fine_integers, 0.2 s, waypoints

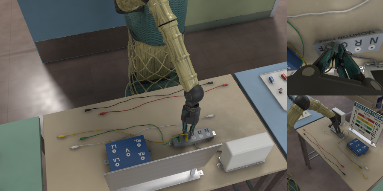R 898 -77 56, 27 -12 -96, 45 89 2, 11. Camera 1608 -418 1275, -63 12 -77, 21 98 -3
89838,-7708,5558,6694,27702,-768,1125

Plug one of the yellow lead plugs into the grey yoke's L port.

89793,-7794,5589,6741,27742,-958,2242
